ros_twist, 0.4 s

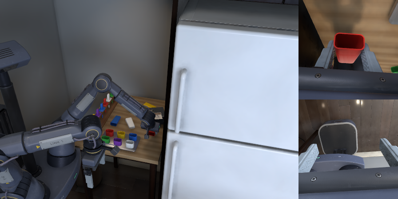R 418 -156 331, 0 0 -100, 0 -100 0, 110. L 522 453 66, 4 51 -86, -100 9 1, 44. Base. Camera 743 -785 1114, -17 82 -54, 98 22 3

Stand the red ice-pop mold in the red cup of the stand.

right_twist: {linear: {x: -0.001, y: 0.000, z: 0.000}, angular: {x: 0.00, y: 0.00, z: 0.00}}
right_gripper: {position: 0.110}
left_twist: {linear: {x: -0.191, y: -0.020, z: 0.103}, angular: {x: -1.00, y: 0.07, z: 0.07}}
left_gripper: {position: 0.040}
cmd_vel: {linear: {x: 0.000, y: 0.000}, angular: {z: 0.000}}
